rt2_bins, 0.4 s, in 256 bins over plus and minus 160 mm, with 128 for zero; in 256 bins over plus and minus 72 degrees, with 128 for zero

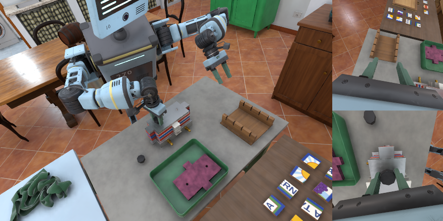R 500 2 135, 0 0 -100, -91 -42 0, 38. L 499 376 227, 62 16 -76, 25 -97 0, 52. Base. Camera 1068 -92 810, -66 17 -73, 39 91 -14

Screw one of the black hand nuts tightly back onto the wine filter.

0 128 129 128 128 128 100 190 128 128 128 128 128 128 135 128 128 128
